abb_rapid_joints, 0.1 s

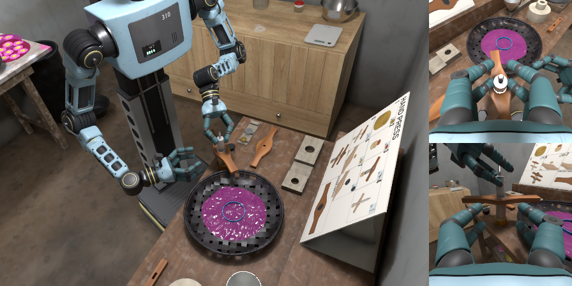R joints -17 21 -2 93 116 -69 -16, 382 -122 886, 33 94 0, 94 -33 0, 56, tips 19 -36 131, 19 36 131, -19 36 131, -19 -36 131. L joints 10 22 -56 127 -9 -66 127, 422 -29 949, 71 -40 -58, -49 -87 1, 19, tips 19 18 131, 19 -17 131, -19 -18 131, -19 18 131. Torso joints 757. Base. Camera 1025 -522 1745, -55 42 -72, 67 74 -8
T_ROB_R: MoveAbsJ [-17.3,21.2,-1.9,92.9,116.4,-68.5,-16.3], vmax, fine, tool0;
T_ROB_R: g_MoveTo 56.2;
T_ROB_R: Set_thumb [18.6,-36.2,131.2];
T_ROB_R: Set_index [18.6,36.2,131.0];
T_ROB_R: Set_middle [-18.6,36.2,131.2];
T_ROB_R: Set_ring [-18.6,-36.1,131.0];
T_ROB_L: MoveAbsJ [9.7,22.5,-55.6,126.7,-8.6,-66.2,126.6], vmax, fine, tool0;
T_ROB_L: g_MoveTo 19.0;
T_ROB_L: Set_thumb [18.6,17.7,131.2];
T_ROB_L: Set_index [18.6,-17.5,131.2];
T_ROB_L: Set_middle [-18.6,-17.6,131.2];
T_ROB_L: Set_ring [-18.6,18.2,130.5];
Set_torso [756.7];
Set_base [0.0,0.0,0.0];

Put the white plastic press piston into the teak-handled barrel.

T_ROB_R: g_MoveTo 56.3;
T_ROB_R: Set_thumb [18.6,-36.4,131.2];
T_ROB_R: Set_index [18.6,36.5,131.1];
T_ROB_R: Set_middle [-18.6,36.5,131.2];
T_ROB_R: Set_ring [-18.6,-36.4,131.0];
T_ROB_L: MoveAbsJ [10.1,22.5,-55.7,126.7,-8.1,-66.5,126.0], vmax, fine, tool0;
T_ROB_L: g_MoveTo 55.9;
T_ROB_L: Set_thumb [18.6,39.6,131.3];
T_ROB_L: Set_index [18.6,-39.8,131.3];
T_ROB_L: Set_middle [-18.6,-37.1,130.1];
T_ROB_L: Set_ring [-18.6,38.8,130.0];
Set_base [0.1,0.0,0.0];
